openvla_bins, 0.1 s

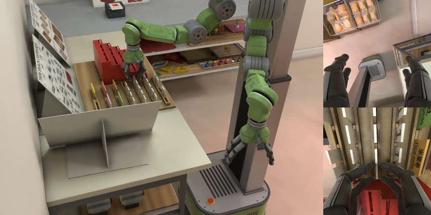R -132 -150 1781, -1 80 60, -95 18 -26, 17, tips 19 -16 147, 18 16 147, -18 16 147, -18 -16 147. L 306 176 1282, -2 80 59, -100 -2 -1, 126, tips 18 74 147, 18 -74 147, -18 -74 147, -18 74 147. Base. Camera 1872, 2 -80 -60

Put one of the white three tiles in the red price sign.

128 130 129 128 128 128 34 128 128 128 128 128 128 128 128 128 128 128 128 128 128 128 128 128 128 255 128 128 128 128 128 128 128 128 128 128 128 128 128 128 128
